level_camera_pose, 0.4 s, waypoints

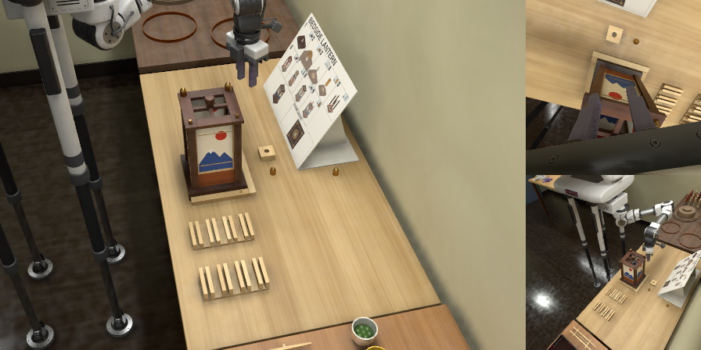R -20 968 1350, 0 100 0, 69 0 -72, 34. Base. Camera 1275, 2 70 71, 100 -2 0
R495742587500600500569500428034 B500500500

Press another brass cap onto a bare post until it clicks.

R517748579501600499569499428028
